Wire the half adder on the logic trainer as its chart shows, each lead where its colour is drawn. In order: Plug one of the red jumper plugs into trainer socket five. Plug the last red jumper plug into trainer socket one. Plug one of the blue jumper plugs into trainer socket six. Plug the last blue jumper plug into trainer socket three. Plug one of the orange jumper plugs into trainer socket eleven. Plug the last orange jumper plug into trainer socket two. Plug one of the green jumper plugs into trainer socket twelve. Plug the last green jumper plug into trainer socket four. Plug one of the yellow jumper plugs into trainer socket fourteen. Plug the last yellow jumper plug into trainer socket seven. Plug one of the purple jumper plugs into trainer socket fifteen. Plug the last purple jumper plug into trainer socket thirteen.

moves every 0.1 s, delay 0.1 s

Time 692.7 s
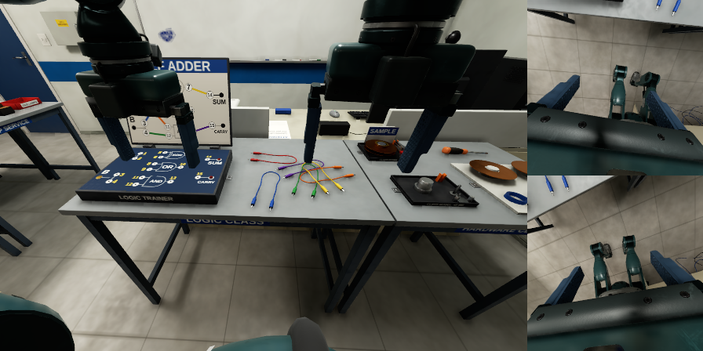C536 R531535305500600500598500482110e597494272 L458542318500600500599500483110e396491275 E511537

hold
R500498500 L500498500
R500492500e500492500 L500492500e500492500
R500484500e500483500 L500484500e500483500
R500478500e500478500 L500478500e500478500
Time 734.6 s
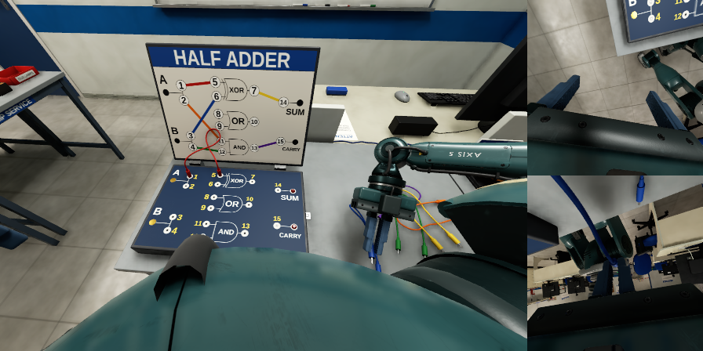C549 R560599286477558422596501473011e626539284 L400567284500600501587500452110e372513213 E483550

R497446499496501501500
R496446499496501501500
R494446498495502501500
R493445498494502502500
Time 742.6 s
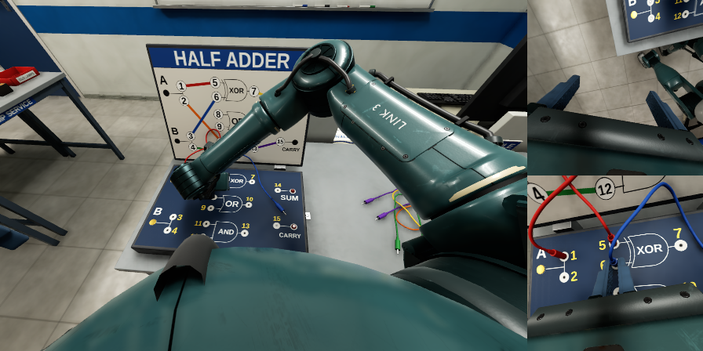C549 R464619345498579561600500502011e524532326 L400568284500600501587500452110e371513214 E483550

R502512498
R502510498
R502511498
R502512498
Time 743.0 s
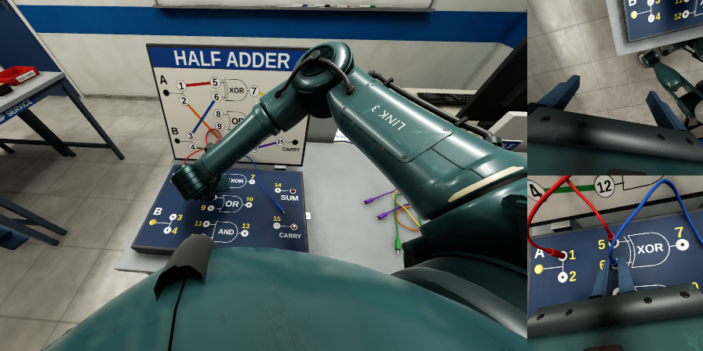C549 R464620345498579561600500502011e524533326 L400568284500600501587500452110e371513214 E483550

hold
hold
R500502500498500500500
R500502500497500499500
R500500500
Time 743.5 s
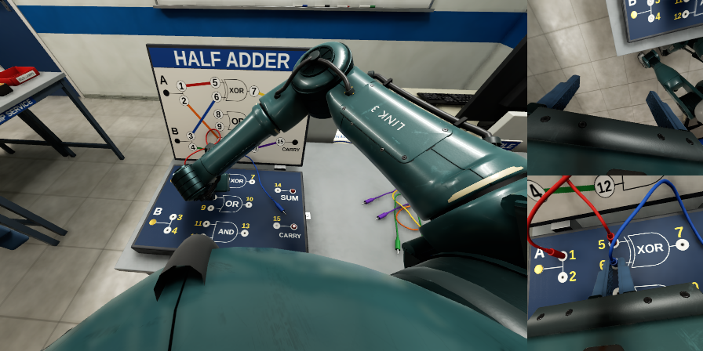C549 R464620344499580561600500502011e524533326 L400568284500600501587500452110e372513213 E483550

R500498500
R499497500499500500500
hold
hold
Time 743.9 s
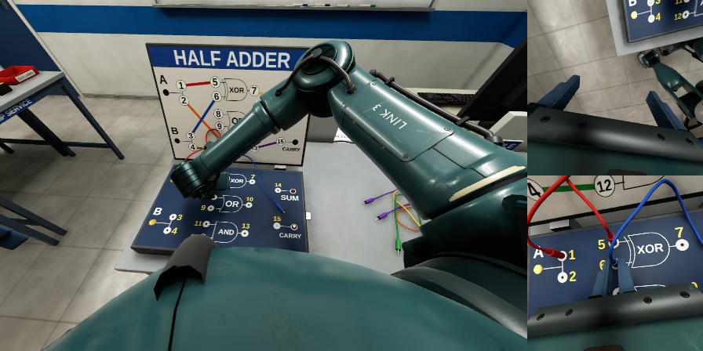C549 R464620344499581559600499502011e524533326 L400568284500600500587500452110e372513213 E483550

R500499500500500500519
R501501499
L500501500
hold
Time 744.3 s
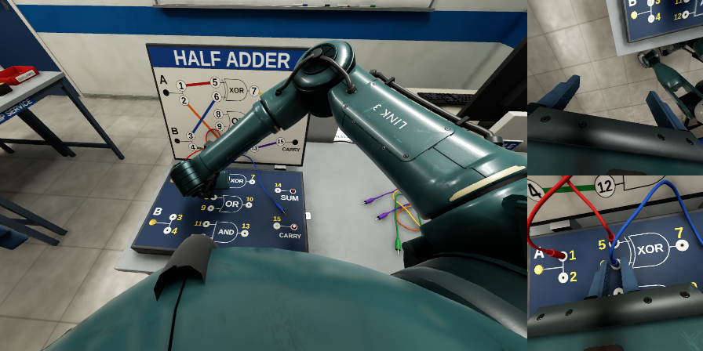C549 R464620344499581559600499502027e524533326 L400568284500600501587500452110e372513213 E483550

R501496498
R501490495
R500483493
R500480492499499501500 L499500499
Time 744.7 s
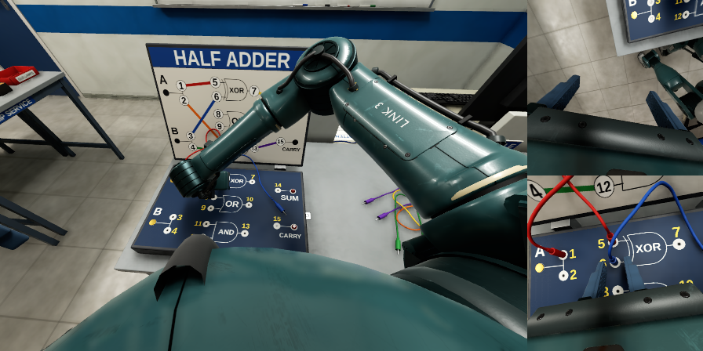C549 R464617343499581559600499502030e525530326 L400568284500600501587500452110e372513213 E483550

R502476492497497500500 L497501499
R504473491493495499520 L495503499
R509466488487489498500 L491506497
R514460484480484498500 L487509496
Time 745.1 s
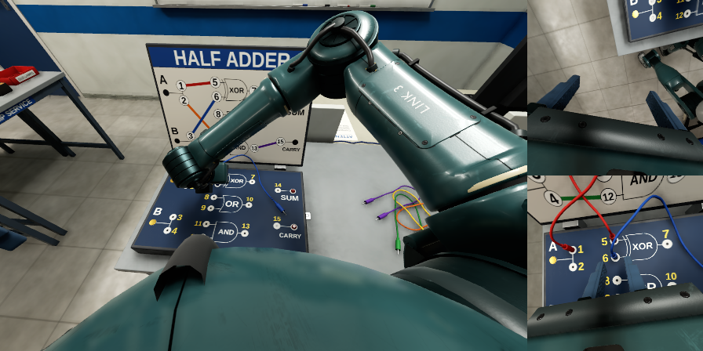C549 R465605339496585552600499509039e534521328 L398569283500600501587500452110e371515212 E483550

R520463480476481496500 L485510495
R525471479475481493500 L485510495
R530484482474482491500 L487508496
R534495487473484489500 L490506498
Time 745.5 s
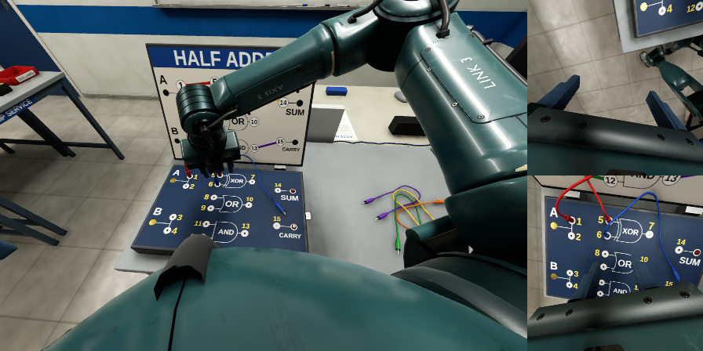C549 R477590330495599513592500538050e552516330 L391573281500600501587500452110e370521208 E483550

R540506492472487487500 L495503499
R543513495472489485500
R544518497473489483500
R541522498474489483500
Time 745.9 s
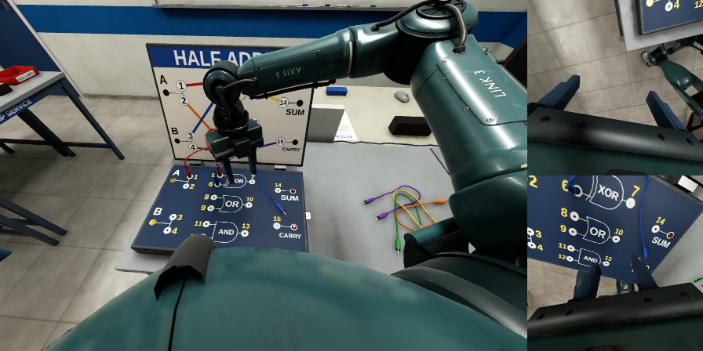C549 R495595327518594472584500555050e557526331 L390574280500600501588500452110e370522207 E483550

R535528499475489482500
R528533500476490481500
R517530501482492484500
R509522501489494489500
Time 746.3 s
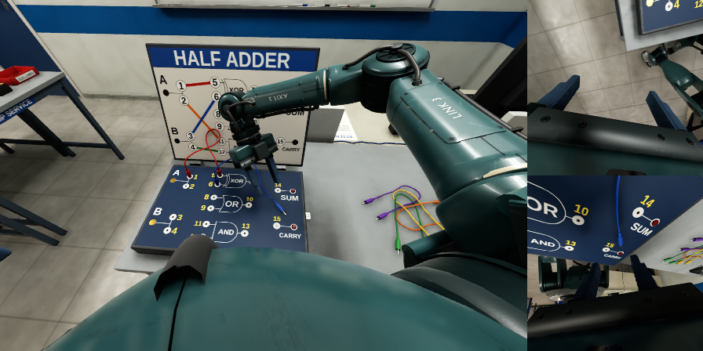C549 R507606327544574448576501565050e547540332 L390574280500600500587500452110e370522207 E483550

R504512500495497495500
hold
R500501500500500500500
hold
